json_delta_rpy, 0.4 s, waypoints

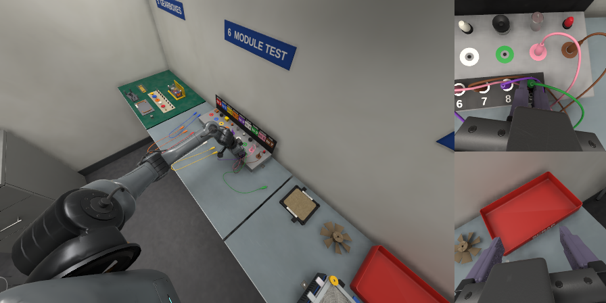R 454 -430 225, 68 -30 -67, -41 -91 0, 94. L 602 406 63, 49 -12 -86, -26 -97 -1, 11. Base. Head 50 55. Camera 207 56 799, 37 45 -82, 77 -64 0

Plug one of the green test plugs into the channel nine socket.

{"right": {"position": {"x": -0.8, "y": -0.5, "z": -0.1}}, "left": {"position": {"x": 0.3, "y": 0.1, "z": 1.1}, "rotation": {"roll": -0.1, "pitch": 1.4, "yaw": -0.5}, "grip": 0.00}, "base": {"forward": 0.0, "left": -0.1, "turn_left": 0.0}}
